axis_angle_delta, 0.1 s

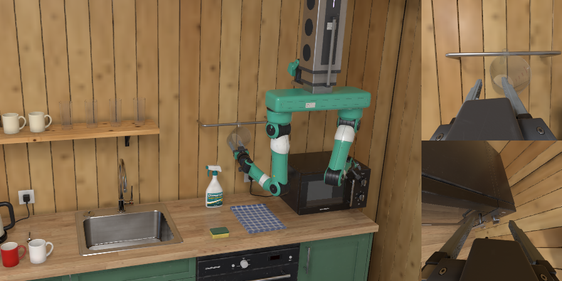R 170 -375 1191, 59 -60 -54, -23 -76 60, 80. L 420 265 1337, 97 -4 23, -6 -100 6, 45. Base. Camera -2197 1252 2259, 91 -29 -31, -30 -95 2

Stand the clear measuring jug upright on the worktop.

right position: 0.0 0.0 0.0
left position: 4.7 -0.2 1.2; rotation: 0.16 0.98 0.07 0.5
